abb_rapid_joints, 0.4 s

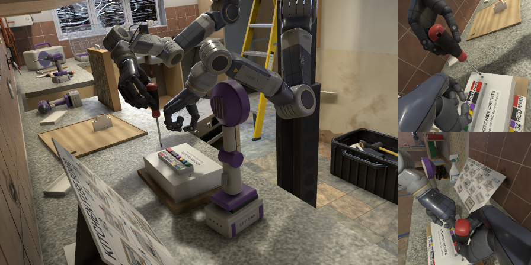R joints -4 70 -40 44 79 -76 -7, 568 131 1155, -44 36 -82, 63 78 0, 25, tips 15 29 124, 20 69 125, 4 68 125, -13 63 122, -28 65 109. L joints 39 38 -33 90 46 -91 -34, 533 233 1065, 0 0 -100, -75 66 0, 0, tips 18 -37 106, 19 -57 108, 6 -43 74, -10 -40 66, -21 -39 59. Torso joints 728. Base. Camera 868 1016 1402, -41 -83 -37, -87 48 -10
T_ROB_R: MoveAbsJ [-4.5,69.6,-40.0,43.8,78.6,-75.7,-7.3], vmax, fine, tool0;
T_ROB_R: g_MoveTo 25.0;
T_ROB_R: Set_thumb [15.4,28.6,123.9];
T_ROB_R: Set_index [20.3,69.2,125.2];
T_ROB_R: Set_middle [3.6,68.1,124.9];
T_ROB_R: Set_ring [-12.7,62.9,121.8];
T_ROB_R: Set_little [-27.8,65.4,109.0];
T_ROB_L: MoveAbsJ [39.4,38.4,-33.4,90.1,46.5,-91.4,-33.8], vmax, fine, tool0;
T_ROB_L: g_MoveTo 0.0;
T_ROB_L: Set_thumb [17.6,-37.5,106.1];
T_ROB_L: Set_index [18.9,-56.8,108.0];
T_ROB_L: Set_middle [6.1,-43.4,74.1];
T_ROB_L: Set_ring [-9.8,-40.2,66.0];
T_ROB_L: Set_little [-21.5,-38.9,59.5];
Set_torso [728.0];
Set_base [0.0,0.0,0.0];

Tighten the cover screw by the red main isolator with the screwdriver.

T_ROB_R: MoveAbsJ [-4.6,69.1,-40.0,43.2,78.5,-75.2,-8.1], vmax, fine, tool0;
T_ROB_R: g_MoveTo 10.5;
T_ROB_R: Set_thumb [16.4,54.6,114.9];
T_ROB_R: Set_index [20.4,51.0,119.8];
T_ROB_R: Set_middle [5.0,56.7,120.4];
T_ROB_R: Set_little [-27.7,66.1,109.0];
T_ROB_L: Set_index [18.9,-56.5,107.7];
T_ROB_L: Set_middle [6.3,-43.5,73.9];
T_ROB_L: Set_ring [-9.8,-40.3,65.5];
T_ROB_L: Set_little [-21.2,-39.1,58.9];
Set_base [0.1,-0.2,0.0];
